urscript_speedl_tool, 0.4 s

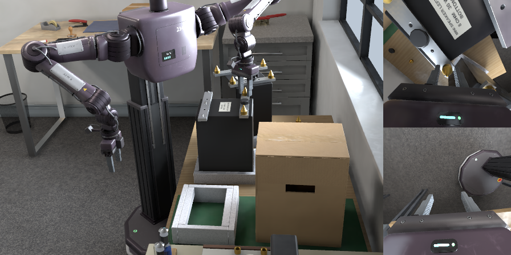R -361 940 1582, 1 100 0, 19 0 98, 70. L 171 765 1804, 0 100 0, -65 0 76, 35. Base. Camera 1790, -3 45 89, 100 7 0

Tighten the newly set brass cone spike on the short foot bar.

speedl(in_tool([0.000, 0.000, 0.000, 0.00, 0.00, 0.00]), a=5) # right
rq_move(92) # right
speedl(in_tool([0.000, 0.001, 0.000, 0.00, -0.01, -0.77]), a=5) # left
rq_move(175) # left
set_base([0.000, 0.000, 0.000])
